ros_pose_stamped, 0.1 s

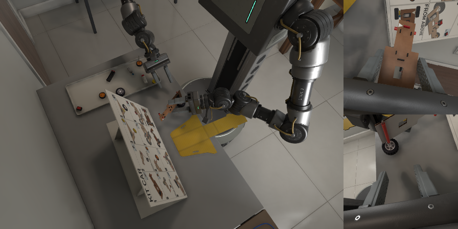R 398 -39 58, 5 79 -61, 99 -12 -8, 46. L 446 80 65, 80 -54 -28, 16 -26 95, 59. Base. Camera 801 436 1032, -31 -31 -90, -79 61 6
right_pose: {position: {x: 0.3977, y: -0.0392, z: 0.0575}, orientation: {x: -0.684, y: -0.582, z: -0.304, w: 0.317}}
right_gripper: {position: 0.0460}
left_pose: {position: {x: 0.4463, y: 0.0796, z: 0.0650}, orientation: {x: 0.729, y: 0.330, z: 0.314, w: 0.512}}
left_gripper: {position: 0.0587}
base: {forward: 0.0000, left: 0.0000, turn_left: 0.000}

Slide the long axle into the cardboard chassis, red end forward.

right_pose: {position: {x: 0.4082, y: -0.0852, z: 0.0614}, orientation: {x: -0.696, y: -0.588, z: -0.305, w: 0.276}}
left_pose: {position: {x: 0.4480, y: 0.0769, z: 0.0590}, orientation: {x: 0.754, y: 0.328, z: 0.312, w: 0.476}}
left_gripper: {position: 0.0566}
base: {forward: -0.0001, left: 0.0000, turn_left: 0.000}
